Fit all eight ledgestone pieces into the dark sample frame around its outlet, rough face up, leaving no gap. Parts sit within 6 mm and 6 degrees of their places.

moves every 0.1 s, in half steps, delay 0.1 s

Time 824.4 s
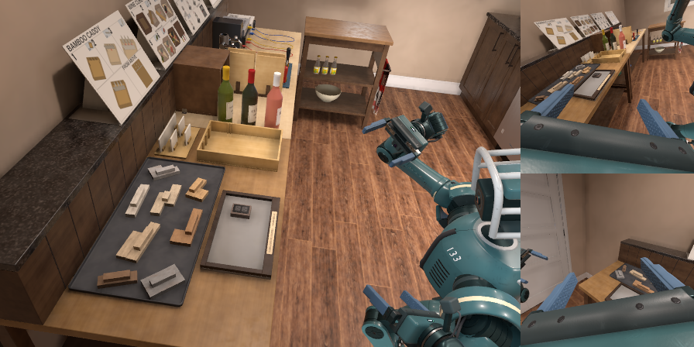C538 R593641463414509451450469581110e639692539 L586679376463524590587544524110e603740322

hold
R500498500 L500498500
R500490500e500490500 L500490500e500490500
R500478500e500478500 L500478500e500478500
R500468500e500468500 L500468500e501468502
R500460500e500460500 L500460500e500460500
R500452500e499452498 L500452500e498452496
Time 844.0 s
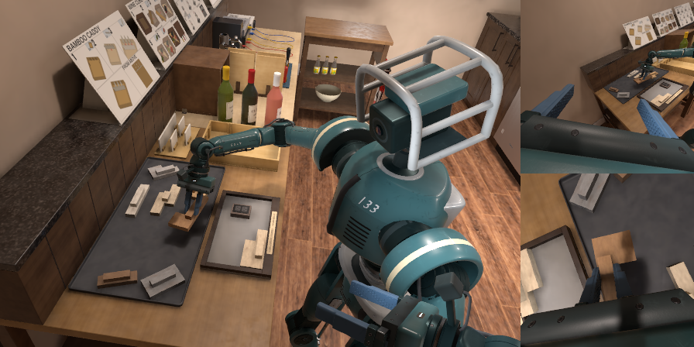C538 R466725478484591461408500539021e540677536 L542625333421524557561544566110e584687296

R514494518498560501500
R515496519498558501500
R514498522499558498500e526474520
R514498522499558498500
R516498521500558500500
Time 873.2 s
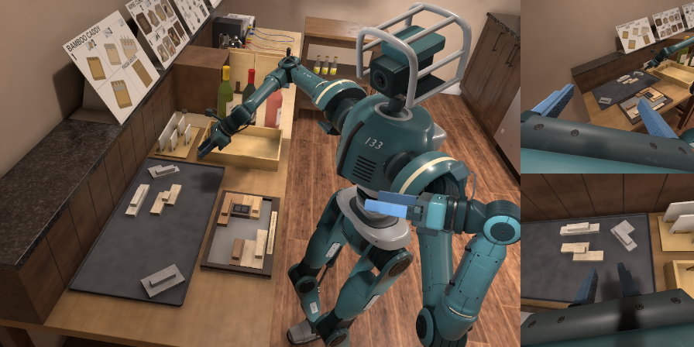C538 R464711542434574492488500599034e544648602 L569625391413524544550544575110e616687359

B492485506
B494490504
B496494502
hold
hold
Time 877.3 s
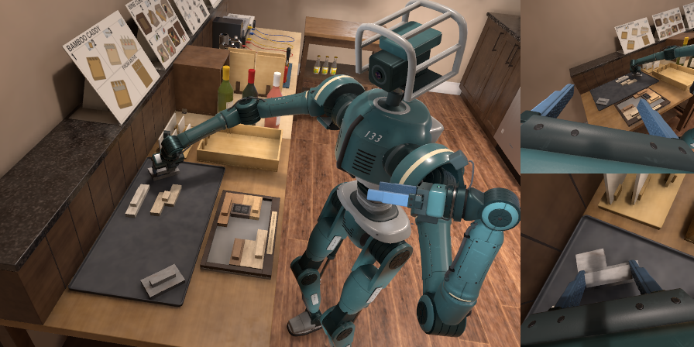C538 R427742554473584548586498551073e507672557 L571625397413524542549544575110e619687368

hold
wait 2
R500484500
R500466500
R501442502
R506430495500498500500
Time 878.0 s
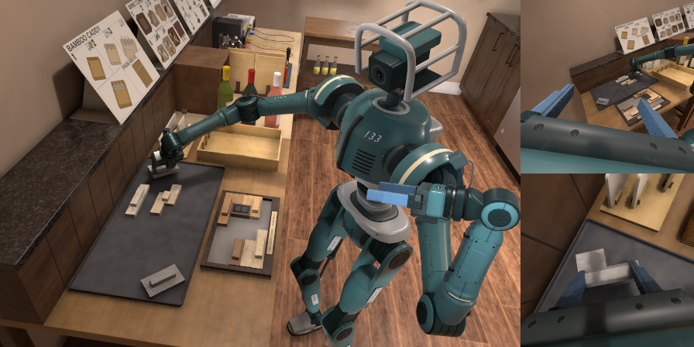C538 R427736553473584547586498552072e506669560 L571625397413524542549544575110e619687368

R523430466500490500500
R545444434500482500500
R558466413500478500500
R565484403500474500500
R568494397500474500500
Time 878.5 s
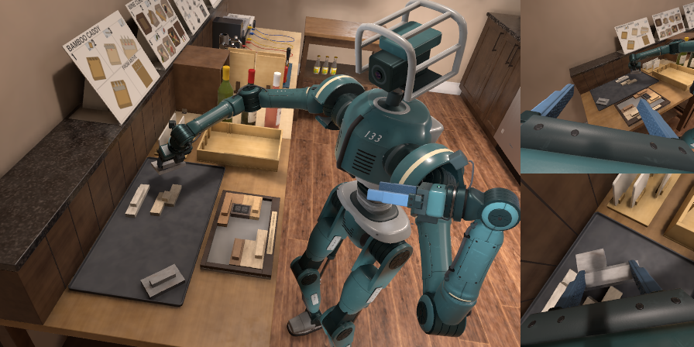C538 R437723539466584543578499563072e508664567 L571625397413524542549544575110e619687368

R568496397500474500500
R568498397502472499500
R570498396502472499500e490504467
R570500396500474500500
R568500397499474498500
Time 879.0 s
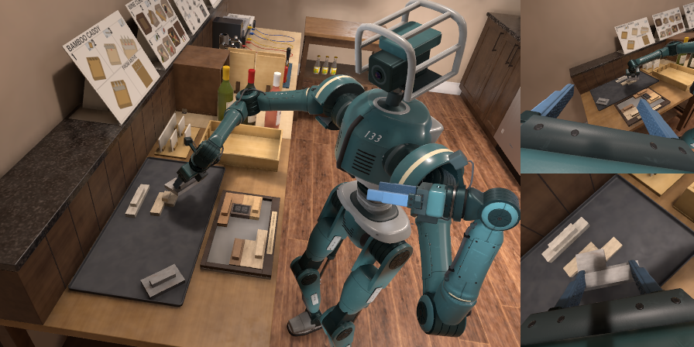C538 R455722511456584533559498581072e506666563 L571625397413524542549544575110e619687368

R568502397499472498500
R568504397500472500500
R569506399500474500500
R570506396500474500500
R570506396498472501500
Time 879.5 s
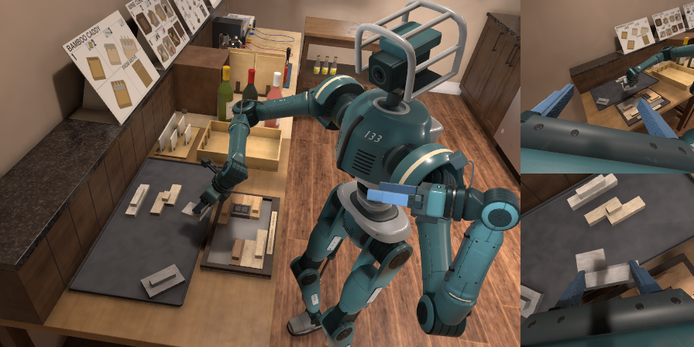C538 R475724480450584520535498594072e504671544 L571625397413524542549544575110e619687368

R569510399498472501500e502504422
R566512405500474500500e501488420
R557514414500478500500e506490425
R544524437500484500500e510504445
R527532461498490501500
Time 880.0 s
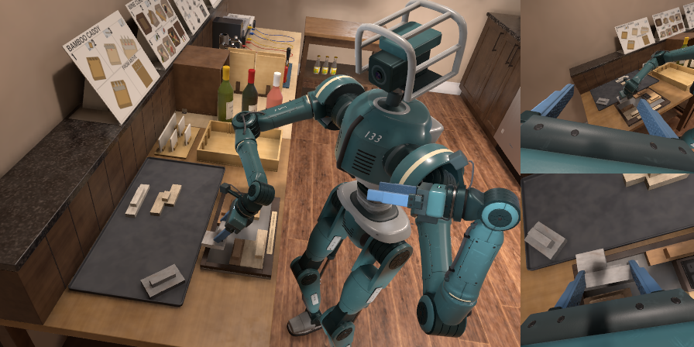C538 R491728456446584509514498599072e506671524 L571625397413524542549544575110e619687368

R513532482
R503524494500498500500
R500514500
hold
hold
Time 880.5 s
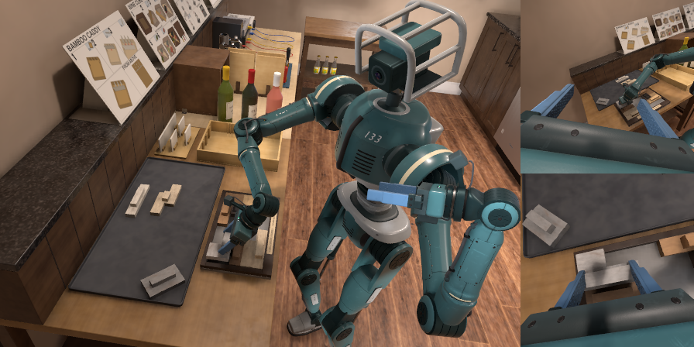C538 R493734454446584508512498599072e507674522 L571625397413524542549544575110e619687368

hold
R503500501498500501500
R503502501
R503506501498500501500
R502508499
R500510500
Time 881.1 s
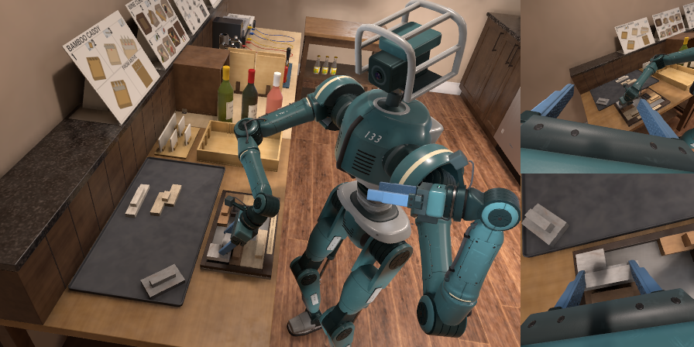C538 R493736454446584507512500599072e508675522 L571625397413524542549544575110e619687368

R500510500
R500510500
R502510499
R502510499
R501510497
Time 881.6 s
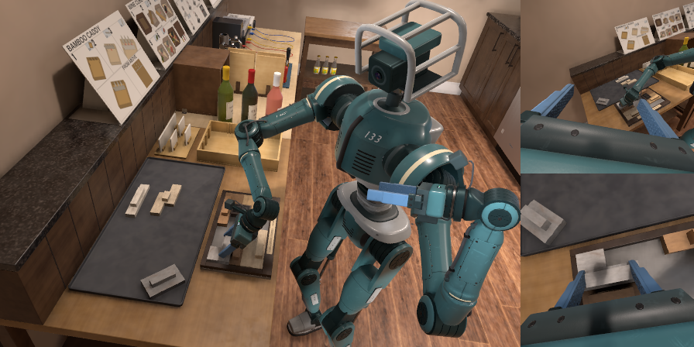C538 R493738454446584507512500599072e508676522 L571625397413524542549544575110e619687368

R501508497
R502504499
hold
hold
R500502500499500498512
R500500500
